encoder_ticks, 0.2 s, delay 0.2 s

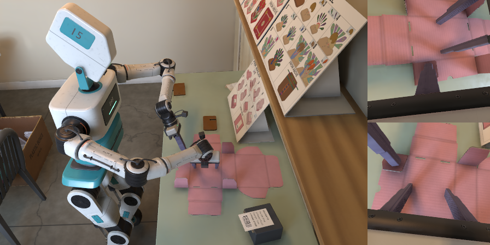R joints 80 22 -93 67 -71 63 -56, 552 -17 19, -3 48 -88, 100 7 0, 90. L joints 82 34 -97 120 -126 69 100, 449 42 36, 39 -24 -89, 7 -96 29, 0. Torso joints 371. Base. Camera 671 -1124 1171, -15 77 -62, 99 14 -6
2963,2296,989,2805,1235,2761,1407,90,2978,2435,942,3412,616,2833,3190,0,371,0,0,2048

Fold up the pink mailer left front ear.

2950,2287,979,2794,1224,2751,1404,90,2997,2437,944,3415,641,2853,3176,1,370,0,0,2048
